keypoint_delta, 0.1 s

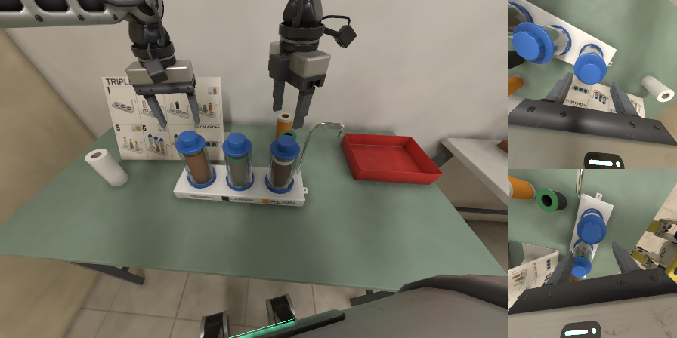R 74 195 341, 0 100 0, 45 0 -89, 70. L -180 225 364, 0 100 0, -99 0 -13, 70. Base. Head -12 48. Camera 489, 0 74 67, 100 0 0

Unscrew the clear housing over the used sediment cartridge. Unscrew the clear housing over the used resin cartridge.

R505517503525500508475500492 L500500500 B500500500
